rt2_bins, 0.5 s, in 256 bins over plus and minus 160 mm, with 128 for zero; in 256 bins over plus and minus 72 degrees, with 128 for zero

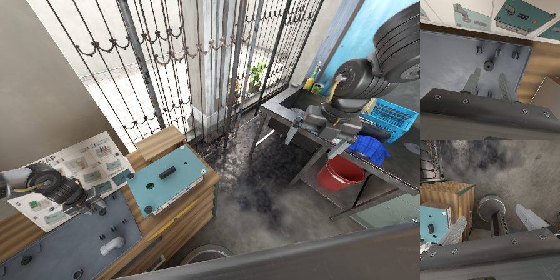R 357 -350 431, 0 0 -100, -58 -81 0, 110. L 412 466 71, 0 0 -100, 45 -89 0, 41. Base. Camera 128 -11 771, 66 -10 -74, -15 -99 0

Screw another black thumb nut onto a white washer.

0 128 128 128 128 128 128 0 127 129 117 128 128 130 160 128 128 128
